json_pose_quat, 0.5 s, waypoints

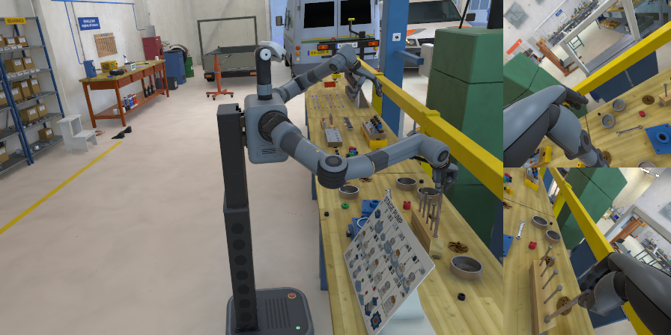R 667 -334 289, 7 5 -100, 80 59 9, 6, tips 16 36 124, 24 58 125, 6 59 124, -13 40 67. L 545 183 544, 0 0 -100, -100 0 0, 96, tips 17 13 122, 29 -106 123, 6 -107 125, -18 -107 121. Base. Camera -37 -1557 933, 0 92 -38, 100 -3 -7
{"right": {"position": [0.667, -0.334, 0.289], "rotation": [0.020, 0.448, 0.893, 0.040], "gripper": 0.006, "thumb": [0.016, 0.036, 0.124], "index": [0.024, 0.058, 0.125], "middle": [0.006, 0.059, 0.124], "ring": [-0.013, 0.040, 0.067]}, "left": {"position": [0.545, 0.183, 0.544], "rotation": [0.000, 0.707, -0.707, 0.000], "gripper": 0.096, "thumb": [0.017, 0.013, 0.122], "index": [0.029, -0.106, 0.123], "middle": [0.006, -0.107, 0.125], "ring": [-0.018, -0.107, 0.121]}, "base": [0.000, 0.000, 0.000]}

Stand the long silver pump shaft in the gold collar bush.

{"right": {"position": [0.667, -0.334, 0.291], "gripper": 0.000, "thumb": [0.019, 0.054, 0.118], "index": [0.023, 0.049, 0.122], "middle": [0.006, 0.054, 0.122], "ring": [-0.013, 0.040, 0.064]}}
